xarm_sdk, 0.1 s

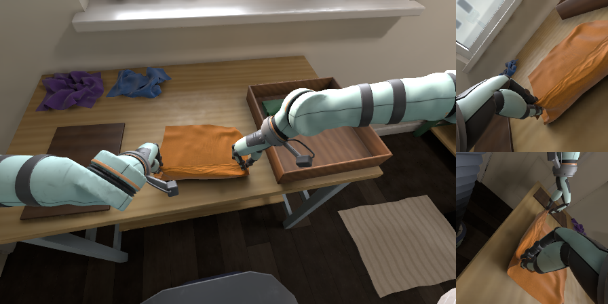R 435 -121 48, -1 0 -100, 18 98 0, 0, tips 13 33 105, 21 40 105, 4 39 106. L 459 90 48, 8 0 -100, -99 10 -8, 0, tips 13 -35 105, 20 -42 106, 4 -38 105. Base. Camera 199 -16 492, 53 -14 -84, -18 -98 5
right.set_servo_cartesian([435.3, -121.2, 48.5, 179.9, -0.6, 169.8])
right.set_gripper_position(0)
right.move_thumb(13.4, 32.9, 105.2)
right.move_index(20.6, 39.9, 104.9)
right.move_middle(3.6, 39.0, 105.8)
left.set_servo_cartesian([458.7, 90.0, 48.2, -175.3, 0.2, -95.7])
left.set_gripper_position(0)
left.move_thumb(13.0, -35.5, 105.2)
left.move_index(19.7, -42.0, 105.5)
left.move_middle(4.3, -38.1, 104.8)
base.move(0.0, 0.0, 0.0)

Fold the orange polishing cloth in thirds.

right.set_servo_cartesian([448.1, -122.8, 46.9, 179.9, -2.2, 169.8])
right.set_gripper_position(5)
right.move_thumb(14.2, 47.8, 100.1)
right.move_index(16.9, 31.0, 101.5)
right.move_middle(3.9, 33.8, 103.5)
left.set_servo_cartesian([474.2, 88.9, 47.6, -178.4, -0.1, -96.7])
left.set_gripper_position(4)
left.move_thumb(14.1, -50.7, 99.3)
left.move_index(17.0, -32.3, 101.7)
left.move_middle(4.3, -34.0, 102.5)
